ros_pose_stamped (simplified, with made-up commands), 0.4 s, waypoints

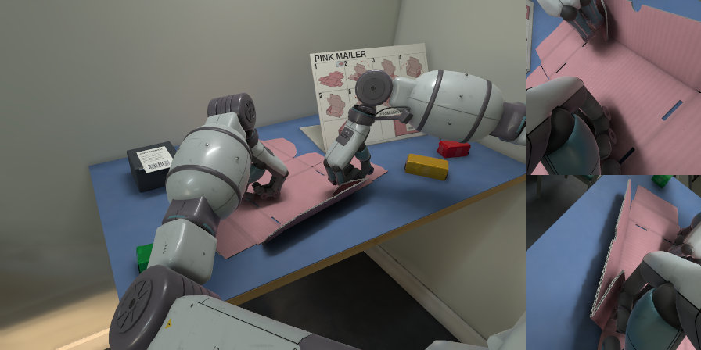R 779 -59 20, 4 -29 -96, -13 95 -29, 0, tips 24 25 133, 29 40 103, 7 42 103. L 823 169 -9, 0 25 -97, -12 96 25, 0, tips 21 -27 130, 29 -40 104, 8 -44 105. Base. Camera 128 387 541, 80 -26 -54, -31 -95 0
right_pose: {position: {x: 0.7793, y: -0.0592, z: 0.0205}, orientation: {x: -0.067, y: 0.987, z: -0.145, w: 0.010}}
right_gripper: {position: 0.0000}
right_thumb: {thumb_x: 0.0240, thumb_y: 0.0252, thumb_z: 0.1333}
right_index: {index_x: 0.0289, index_y: 0.0402, index_z: 0.1031}
right_middle: {middle_x: 0.0074, middle_y: 0.0422, middle_z: 0.1029}
left_pose: {position: {x: 0.8234, y: 0.1694, z: -0.0092}, orientation: {x: -0.057, y: 0.990, z: 0.127, w: 0.007}}
left_gripper: {position: 0.0000}
left_thumb: {thumb_x: 0.0205, thumb_y: -0.0272, thumb_z: 0.1295}
left_index: {index_x: 0.0288, index_y: -0.0402, index_z: 0.1037}
left_middle: {middle_x: 0.0081, middle_y: -0.0445, middle_z: 0.1046}
base: {forward: 0.0000, left: 0.0000, turn_left: 0.000}

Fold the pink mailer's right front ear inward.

right_pose: {position: {x: 0.7851, y: -0.0657, z: 0.0637}, orientation: {x: -0.068, y: 0.990, z: -0.124, w: 0.006}}
right_thumb: {thumb_x: 0.0237, thumb_y: 0.0249, thumb_z: 0.1330}
right_index: {index_x: 0.0279, index_y: 0.0388, index_z: 0.1041}
right_middle: {middle_x: 0.0072, middle_y: 0.0419, middle_z: 0.1031}
left_pose: {position: {x: 0.8217, y: 0.1697, z: -0.0257}, orientation: {x: -0.057, y: 0.990, z: 0.132, w: -0.003}}
left_gripper: {position: 0.0003}
left_thumb: {thumb_x: 0.0240, thumb_y: -0.0252, thumb_z: 0.1338}
left_index: {index_x: 0.0289, index_y: -0.0409, index_z: 0.1042}
left_middle: {middle_x: 0.0079, middle_y: -0.0467, middle_z: 0.1078}
base: {forward: 0.0001, left: 0.0000, turn_left: 0.000}
